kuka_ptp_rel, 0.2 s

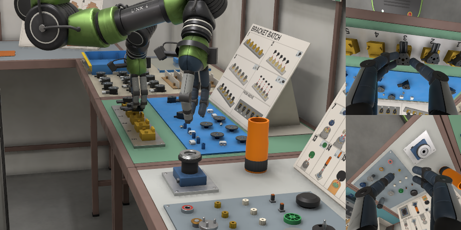R joints 29 -6 115 -42 -107 -99, 333 -441 993, 0 0 -100, 55 84 0, 38, tips 0 -28 145, 12 27 147, -12 27 147. L joints -39 -11 99 -32 -111 -55, 324 98 871, 3 -1 -100, -2 100 -1, 23, tips 0 21 145, 12 -17 146, -12 -21 146. Torso joints 778. Base. Camera 13 -1514 1311, 24 93 -28, 97 -25 2

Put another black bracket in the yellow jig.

R: PTP_REL {A1 0.02, A2 -0.06, A3 0.08, A4 0.01, A5 0.01, A6 -0.02}
R: GRIP(38.4)
L: PTP_REL {A1 -0.03, A2 -0.05, A3 0.06, A4 0.00, A5 -0.01, A6 0.03}
L: GRIP(8.6)
L: SET_thumb({thumb_x 0.0, thumb_y 2.0, thumb_z 1.0})
L: SET_index({index_x 0.0, index_y -1.0, index_z 1.0})
L: SET_middle({middle_x 0.0, middle_y -1.0, middle_z 1.0})
